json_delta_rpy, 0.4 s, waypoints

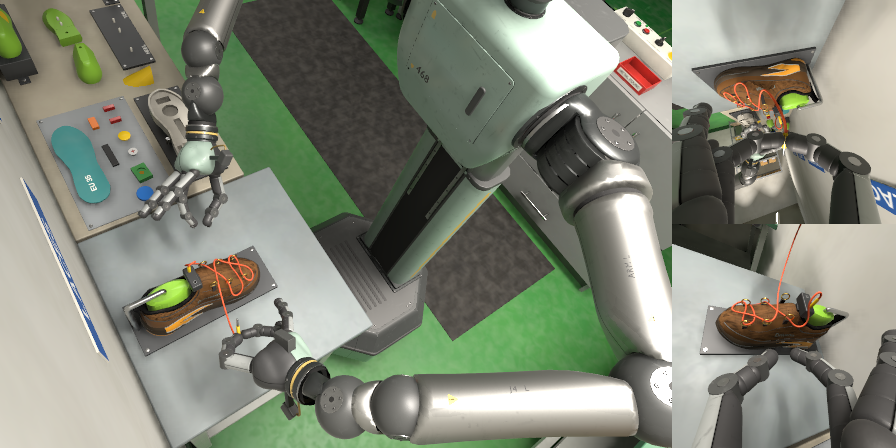R 553 -96 957, 40 73 -55, 86 -8 51, 13, tips 0 -16 145, 23 102 129, 0 15 147, -23 102 129. L 603 153 1016, 22 -77 -59, 94 2 33, 0, tips 0 11 129, 23 -85 142, 0 -7 131, -23 -84 142. Base. Camera 713 324 1779, -41 -30 -86, -82 54 20

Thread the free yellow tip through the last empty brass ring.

{"right": {"position": {"x": 5.7, "y": 61.7, "z": 23.3}, "rotation": {"roll": -16.1, "pitch": 0.4, "yaw": -8.9}, "grip": 0.11, "thumb": {"thumb_x": 0.0, "thumb_y": -0.2, "thumb_z": 0.0}, "index": {"index_x": 0.0, "index_y": -0.5, "index_z": 0.4}, "middle": {"middle_x": 0.0, "middle_y": 0.4, "middle_z": 0.0}, "ring": {"ring_x": 0.0, "ring_y": -0.6, "ring_z": 0.4}}, "left": {"position": {"x": 3.0, "y": -34.5, "z": -79.4}, "rotation": {"roll": 11.8, "pitch": -4.9, "yaw": 1.0}, "thumb": {"thumb_x": 0.0, "thumb_y": -2.9, "thumb_z": -2.4}, "index": {"index_x": 0.0, "index_y": 0.3, "index_z": 0.2}, "middle": {"middle_x": 0.0, "middle_y": 6.0, "middle_z": -3.2}, "ring": {"ring_x": 0.0, "ring_y": -0.6, "ring_z": -0.1}}, "base": {"forward": 0.1, "left": 0.0, "turn_left": 0.0}}
